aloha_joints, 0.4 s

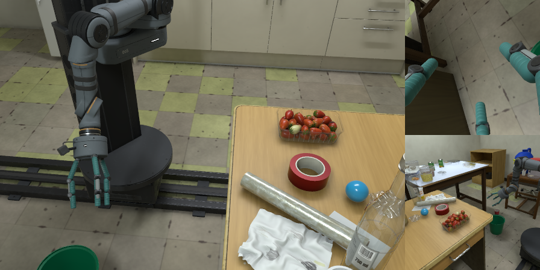R joints -39 116 82 91 -31 -51 -156, 436 -379 553, 59 -46 -66, -65 -76 -6, 100. Torso joints 593. Base. Camera 1167 -643 1386, -55 55 -63, 70 71 0
[-0.678, 2.027, 1.432, 1.593, -0.538, -0.885, -2.715, 0.78, 0.593, 0.000, 0.000, 0.000]

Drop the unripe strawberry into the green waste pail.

[-0.747, 1.989, 1.125, 1.829, -0.643, -0.791, -2.711, 0.78, 0.590, 0.000, 0.000, 0.000]
